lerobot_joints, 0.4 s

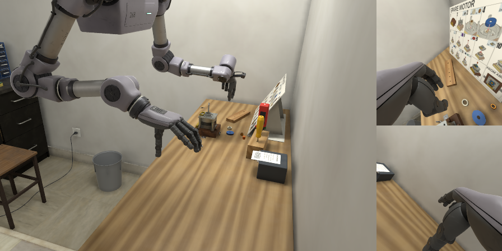R joints -40 8 138 0 -40 0, 323 -291 287, 35 -8 -93, 93 13 34, 96, tips 15 -12 123, 26 105 124, 5 106 125, -16 106 122, -40 102 103. L joints -11 23 100 -14 -92 93, 337 504 192, -2 0 -100, -1 -100 0, 30, tips 16 -25 124, 22 -69 125, 5 -70 125, -11 -40 65, -27 -37 59. Torso joints 698. Base. Camera 544 -918 658, -27 87 -41, 95 31 3
{"right_j1.pos": -40.0, "right_j2.pos": 8.4, "right_j3.pos": 137.6, "right_j4.pos": -0.1, "right_j5.pos": -40.4, "right_j6.pos": -0.3, "right_grip.pos": 100, "right_thumb_x.pos": 15.0, "right_thumb_y.pos": -12.1, "right_thumb_z.pos": 123.1, "right_index_x.pos": 25.9, "right_index_y.pos": 105.4, "right_index_z.pos": 124.4, "right_middle_x.pos": 5.0, "right_middle_y.pos": 106.3, "right_middle_z.pos": 125.3, "right_ring_x.pos": -16.1, "right_ring_y.pos": 106.2, "right_ring_z.pos": 121.7, "right_little_x.pos": -39.7, "right_little_y.pos": 102.0, "right_little_z.pos": 103.2, "left_j1.pos": -10.6, "left_j2.pos": 23.4, "left_j3.pos": 100.3, "left_j4.pos": -13.7, "left_j5.pos": -92.1, "left_j6.pos": 92.9, "left_grip.pos": 31, "left_thumb_x.pos": 15.6, "left_thumb_y.pos": -24.5, "left_thumb_z.pos": 123.6, "left_index_x.pos": 22.4, "left_index_y.pos": -68.8, "left_index_z.pos": 124.9, "left_middle_x.pos": 5.0, "left_middle_y.pos": -70.4, "left_middle_z.pos": 124.6, "left_ring_x.pos": -11.3, "left_ring_y.pos": -39.9, "left_ring_z.pos": 65.1, "left_little_x.pos": -27.0, "left_little_y.pos": -37.5, "left_little_z.pos": 59.2, "t1.pos": 697.6, "forward.pos": 0.0, "left.pos": 0.0, "turn_left.pos": 0.0}

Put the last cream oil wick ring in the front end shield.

{"right_j1.pos": -40.0, "right_j2.pos": 8.4, "right_j3.pos": 137.6, "right_j4.pos": 0.0, "right_j5.pos": -40.4, "right_j6.pos": -0.3, "right_grip.pos": 100, "right_thumb_x.pos": 15.0, "right_thumb_y.pos": -12.0, "right_thumb_z.pos": 123.1, "right_index_x.pos": 25.9, "right_index_y.pos": 105.4, "right_index_z.pos": 124.4, "right_middle_x.pos": 5.0, "right_middle_y.pos": 106.3, "right_middle_z.pos": 125.3, "right_ring_x.pos": -16.1, "right_ring_y.pos": 106.2, "right_ring_z.pos": 121.8, "right_little_x.pos": -39.7, "right_little_y.pos": 102.0, "right_little_z.pos": 103.2, "left_j1.pos": -7.0, "left_j2.pos": 17.8, "left_j3.pos": 81.0, "left_j4.pos": -20.1, "left_j5.pos": -75.9, "left_j6.pos": 96.8, "left_grip.pos": 34, "left_thumb_x.pos": 14.7, "left_thumb_y.pos": -23.2, "left_thumb_z.pos": 124.6, "left_index_x.pos": 22.4, "left_index_y.pos": -70.7, "left_index_z.pos": 125.5, "left_middle_x.pos": 5.0, "left_middle_y.pos": -71.1, "left_middle_z.pos": 125.7, "left_ring_x.pos": -11.4, "left_ring_y.pos": -39.9, "left_ring_z.pos": 65.9, "left_little_x.pos": -27.0, "left_little_y.pos": -37.5, "left_little_z.pos": 59.9, "t1.pos": 697.6, "forward.pos": -0.1, "left.pos": 0.2, "turn_left.pos": 0.0}
